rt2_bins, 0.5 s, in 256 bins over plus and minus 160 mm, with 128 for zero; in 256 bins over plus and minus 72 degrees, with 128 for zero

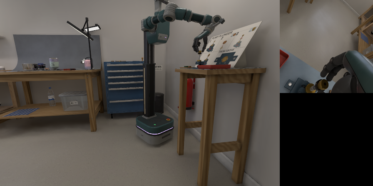R 588 -88 992, 0 1 -100, -49 -87 -1, 26, tips 15 27 124, 24 67 125, 6 67 125, -10 40 66, -21 39 59. Base. Camera 1120 -1023 884, -79 57 -20, 59 81 -2

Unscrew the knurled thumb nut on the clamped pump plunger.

0 128 127 127 128 128 27 185 128 128 128 128 128 128 128 128 128 128 128 128 128 128 128 128 128 128
